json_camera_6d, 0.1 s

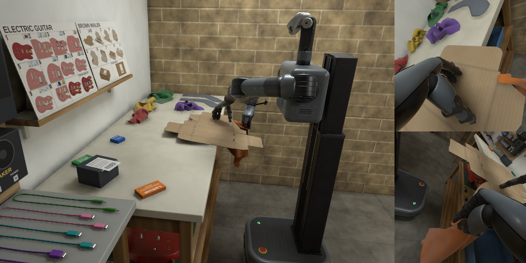R 344 -37 1955, -4 93 36, -48 30 -83, 0, tips 10 45 122, 24 50 125, 6 56 126, -13 47 121. L 170 -83 1863, 4 95 32, 69 21 -69, 83, tips 16 6 123, 28 -98 125, 6 -89 124, -17 -99 120. Base. Camera 1465, 2 -93 -37
{"right": {"position": [0.344, -0.037, 1.955], "rotation": [0.878, 0.206, -0.431, -0.476, 0.296, -0.828], "gripper": 0.000, "thumb": [0.010, 0.045, 0.122], "index": [0.024, 0.050, 0.125], "middle": [0.006, 0.056, 0.126], "ring": [-0.013, 0.047, 0.121]}, "left": {"position": [0.170, -0.083, 1.863], "rotation": [0.722, -0.244, 0.648, 0.691, 0.206, -0.692], "gripper": 0.083, "thumb": [0.016, 0.006, 0.123], "index": [0.028, -0.098, 0.125], "middle": [0.006, -0.089, 0.124], "ring": [-0.017, -0.099, 0.120]}, "base": [0.000, 0.000, 0.000]}

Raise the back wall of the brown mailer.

{"right": {"position": [0.341, -0.036, 1.958], "rotation": [0.878, 0.198, -0.435, -0.477, 0.297, -0.828], "gripper": 0.000, "thumb": [0.022, 0.075, 0.105], "index": [0.022, 0.027, 0.114], "middle": [0.006, 0.039, 0.118], "ring": [-0.013, 0.048, 0.121]}, "left": {"position": [0.168, -0.082, 1.867], "rotation": [0.721, -0.244, 0.648, 0.692, 0.206, -0.692], "gripper": 0.091, "thumb": [0.017, 0.006, 0.123], "index": [0.028, -0.099, 0.125], "middle": [0.006, -0.104, 0.127], "ring": [-0.017, -0.099, 0.121]}, "base": [0.000, 0.000, -0.001]}
